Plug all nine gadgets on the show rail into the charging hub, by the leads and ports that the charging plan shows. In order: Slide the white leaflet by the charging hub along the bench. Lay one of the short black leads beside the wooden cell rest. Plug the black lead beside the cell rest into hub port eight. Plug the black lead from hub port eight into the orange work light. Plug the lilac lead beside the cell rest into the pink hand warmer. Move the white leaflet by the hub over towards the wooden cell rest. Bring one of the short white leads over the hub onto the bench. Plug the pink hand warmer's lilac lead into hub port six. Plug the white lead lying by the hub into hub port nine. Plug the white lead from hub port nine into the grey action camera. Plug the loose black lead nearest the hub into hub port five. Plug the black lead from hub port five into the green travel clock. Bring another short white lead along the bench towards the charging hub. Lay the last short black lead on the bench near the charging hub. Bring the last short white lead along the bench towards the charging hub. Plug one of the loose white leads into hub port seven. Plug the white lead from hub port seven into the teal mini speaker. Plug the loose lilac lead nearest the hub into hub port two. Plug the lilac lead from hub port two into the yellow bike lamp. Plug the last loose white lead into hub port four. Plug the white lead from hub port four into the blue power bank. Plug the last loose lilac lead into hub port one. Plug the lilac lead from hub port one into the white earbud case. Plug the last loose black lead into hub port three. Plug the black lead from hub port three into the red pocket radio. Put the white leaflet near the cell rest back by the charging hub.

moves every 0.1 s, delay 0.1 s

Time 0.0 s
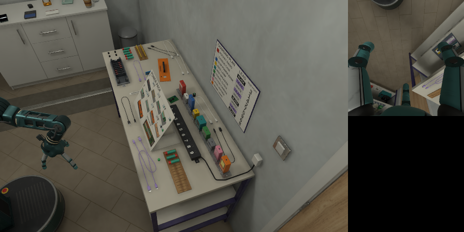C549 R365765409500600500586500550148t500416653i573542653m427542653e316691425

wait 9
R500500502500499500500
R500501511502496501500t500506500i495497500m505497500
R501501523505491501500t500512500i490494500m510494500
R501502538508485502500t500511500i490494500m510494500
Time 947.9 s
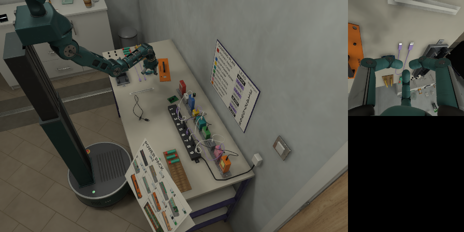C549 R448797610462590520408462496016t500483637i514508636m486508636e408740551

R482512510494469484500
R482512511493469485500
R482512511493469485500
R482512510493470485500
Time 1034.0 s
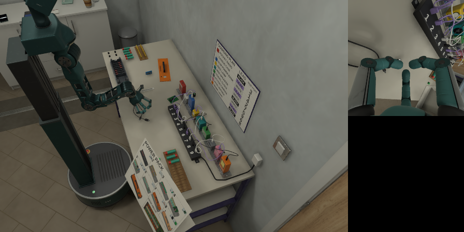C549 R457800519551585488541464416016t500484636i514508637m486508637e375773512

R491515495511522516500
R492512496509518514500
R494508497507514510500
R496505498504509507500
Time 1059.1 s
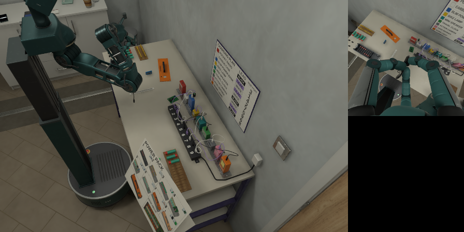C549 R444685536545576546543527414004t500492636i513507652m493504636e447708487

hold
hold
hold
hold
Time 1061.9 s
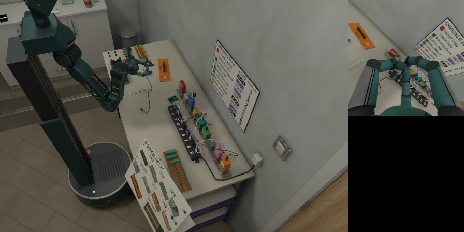C549 R464726539576538552561486422004t500492636i513507652m493504636e407763501

R511520496489495478500
R511520496488495478500
R511521495485494479500
R511523495483493479500
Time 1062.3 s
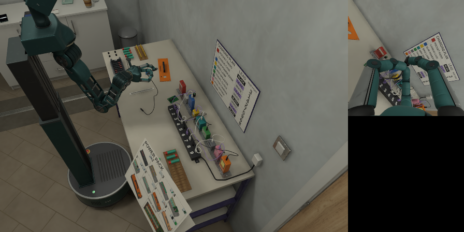C549 R469734537582520554557455431004t500492636i513507652m493504636e395769504

R511524495482492480500
R511525494480491480500
R511525493478490481500
R511525493477489482500
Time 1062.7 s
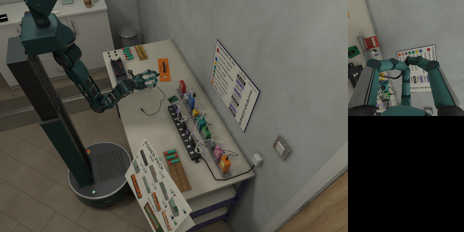C549 R474744535580511559546425452004t500492636i513507652m493504636e390770506

R511525492476488483500
R510526491474486484500
R510526491473485485500
R510526490473484487500
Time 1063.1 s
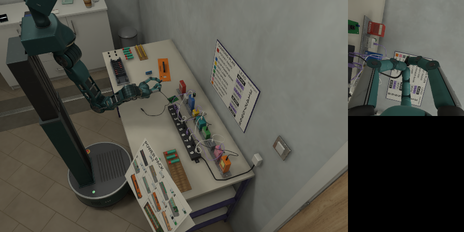C549 R478755532571514569529405489004t500492636i513507652m493504636e392770505

R509524490473484488500
R509524489472484489500
R509524488472483490500
R509523487472482491500
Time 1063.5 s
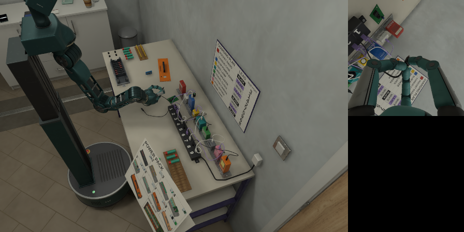C549 R482766528558530576509405531004t500492636i513507652m493504636e397768504

R509522487472482491500
R510522487471482492500
R510522487472482493500
R510521488472482494500
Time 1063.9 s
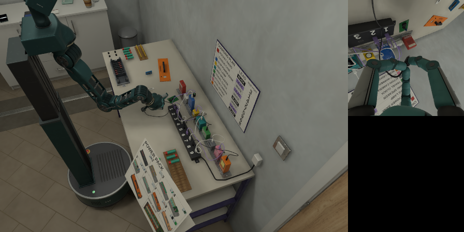C549 R485776522543554572485426565004t500492636i513507652m493504636e403766504

R510521488472482494500
R511521489471481494500
R511520489472481495500
R512518490473482496500
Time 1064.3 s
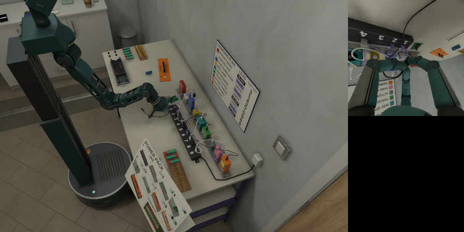C549 R489786516531577555459458581004t500492636i513507652m493504636e406764507

R511516491475483496500
R510514493477484497500
R508511495480486497500
R508509496483488497500
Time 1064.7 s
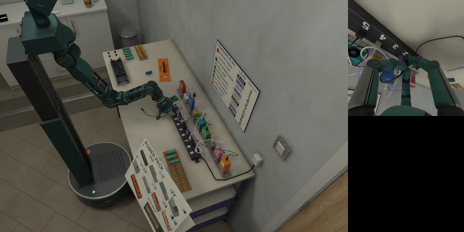C549 R494793512523592531437490577004t500492636i513507652m493504636e408763510

R506507497486490498500
R505506498489492499500
R504504499492495499500
R503503500495497499500
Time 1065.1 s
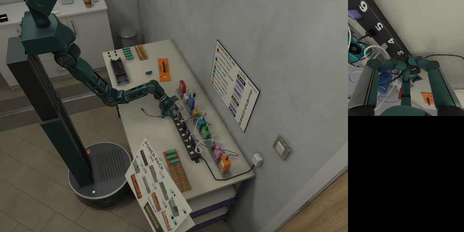C549 R497797510522596514426507567004t500492636i513507652m493504636e408763513

R501501500497498499500
hold
hold
hold
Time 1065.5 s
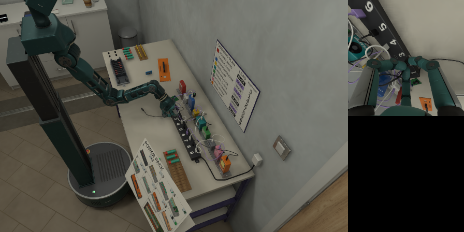C549 R497797510523597510424511564004t500492636i513507652m493504636e408764513

hold
R506501502500501498500
R512501504499501497500
R514501505498502496500
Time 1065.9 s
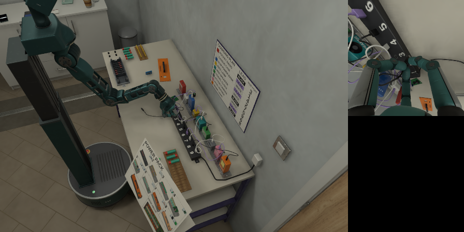C549 R498797510524597510424512564004t500492636i513507652m493504636e408763513

R514501505498502496500
R514502505498502496500
R514501505497501496500
R514501505497502496500
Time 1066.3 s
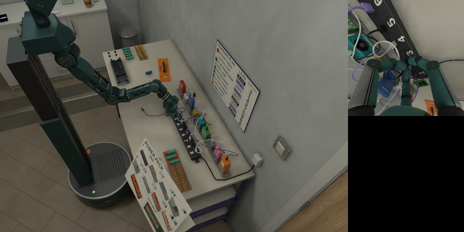C549 R504798512529595507427518566004t500492636i513507652m493504636e411762515

R513501504498502496500
R508500503
R503500501
hold
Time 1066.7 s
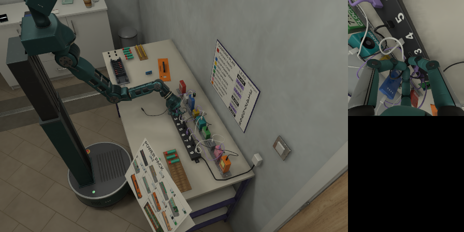C549 R509798513533594503429523567004t500492636i513507652m493504636e413761517

hold
hold
hold
hold
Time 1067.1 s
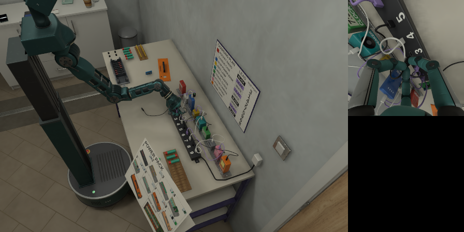C549 R509798513534594503429523567004t500492636i513507652m493504636e413760517

hold
hold
hold
hold
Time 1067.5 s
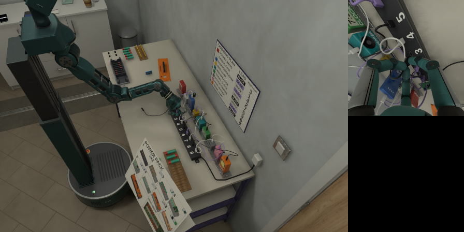C549 R509798513534594503429523567004t500492636i513507652m493504636e413761517

hold
hold
R500502500
R501504499
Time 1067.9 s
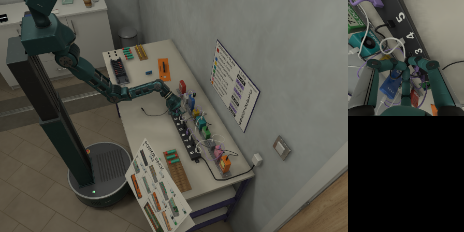C549 R509798513534594503429523567004t500492636i513507652m493504636e413761517

R501506499500500499500
R501505499
R500505500
R500505500
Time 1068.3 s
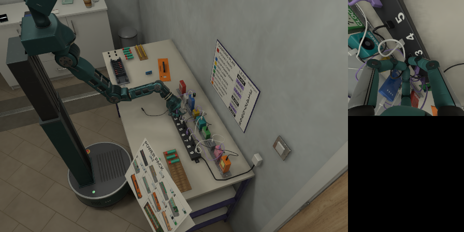C549 R510800513534594503429524567004t500492636i513507652m493504636e412761516

R500506500
R500506500
R500507500
R499509500
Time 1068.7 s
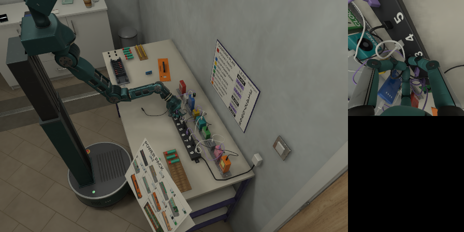C549 R510802513535594503429524567004t500492636i513507652m493504636e412761516

R498511500i499499500
R498514500i498499500
R498516500
R497517500i497498500
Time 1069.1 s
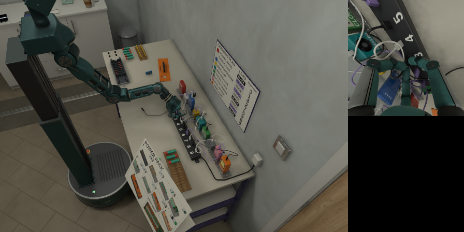C549 R510803513536593503430525567004t500492636i513507653m493504636e412761516

R498515500
Ri496498499
hold
hold
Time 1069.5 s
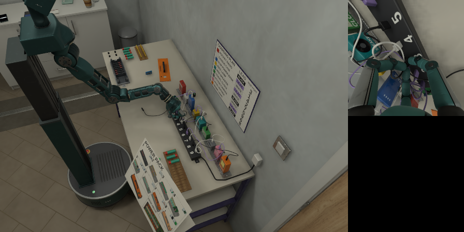C549 R510805513536593503430525567004t500492635i512507653m493504635e412761516

hold
hold
hold
R499507500
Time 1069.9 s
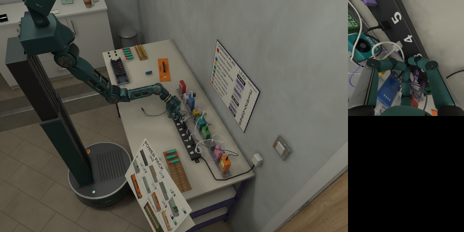C549 R510805513536593503430525567004t500492635i512507653m493504635e412761516

R500502500
R501500500
R501497500
R500496500i500500499
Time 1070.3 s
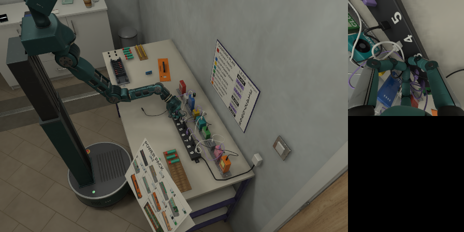C549 R510804513534594503429524567004t500492636i512507653m493504636e412761516

R500496500i499500498
Ri499499497
Ri498499497
hold
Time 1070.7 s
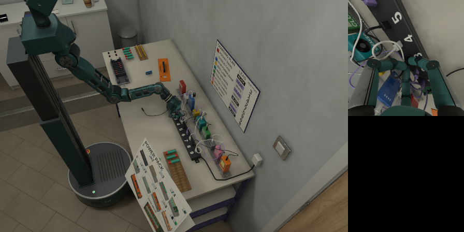C549 R510804513534594503429523567004t500492636i513507652m493504636e412761516

Ri497498499
Rt500499500i495497489m499501500
R500498500t500493500i500500481m493504500
R500499500t500487501i506504481m489507500
R499500500t500488499i509505491m489506499
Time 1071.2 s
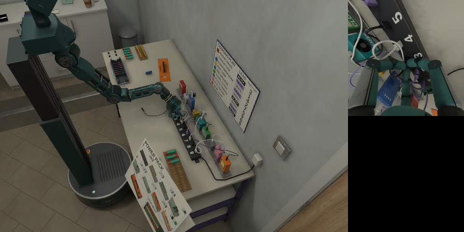C549 R510804513534594503429524567004t500489637i508505641m491505637e412761516

Rt500495499i506503501m495503500
R499502500t500501499i502501504m499500500
Ri500500504
Rm502499500
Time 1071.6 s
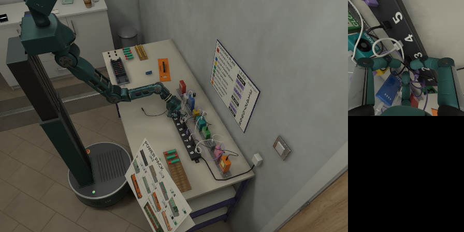C549 R510804513535594503429524567023t500480636i517510634m483510636e412761516

hold
hold
R499498500
R498495500t500501501
R497491500
